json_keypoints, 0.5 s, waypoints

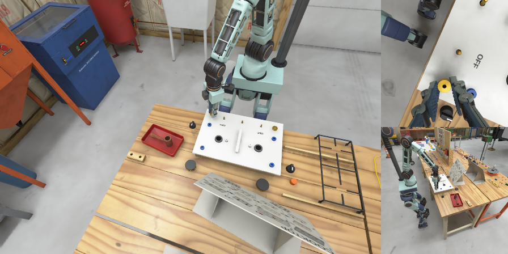R 339 -163 956, -1 0 -100, 77 64 -1, 24. Base. Camera 940 -48 1717, -52 -22 -82, -29 95 -6
{"arm": {"points": [340.0, -163.2, 1075.7, 322.0, -177.1, 955.9, 355.7, -149.4, 955.6]}, "base": [0.0, 0.0, 0.000]}

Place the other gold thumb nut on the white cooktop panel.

{"arm": {"points": [339.9, -163.3, 1071.7, 323.3, -176.0, 951.9, 354.4, -150.4, 951.6]}, "base": [-0.3, -0.7, 0.000]}
